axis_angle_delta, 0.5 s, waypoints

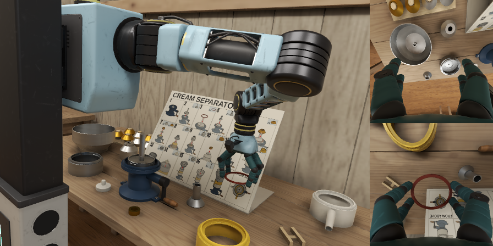R 356 -321 147, 1 -1 -100, 0 100 -1, 70, tips 19 -43 131, 19 43 131, -19 44 131, -19 -44 131. L 381 383 303, 0 0 -100, -15 -99 0, 112, tips 19 66 131, 19 -66 131, -19 -66 131, -19 66 131. Base. Camera -368 -657 473, 77 59 -22, 62 -78 9

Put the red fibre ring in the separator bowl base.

right position: -5.3 19.8 8.6; rotation: 0.71 0.68 0.16 0.6; gripper: 5.5; thumb: 0.0 0.5 0.0; index: 0.0 -0.8 0.0; middle: 0.0 -0.9 0.0; ring: 0.0 0.8 0.0
left position: 0.0 0.0 0.0; rotation: -0.50 -0.86 0.03 0.1
base: 0.0 0.0 0.0
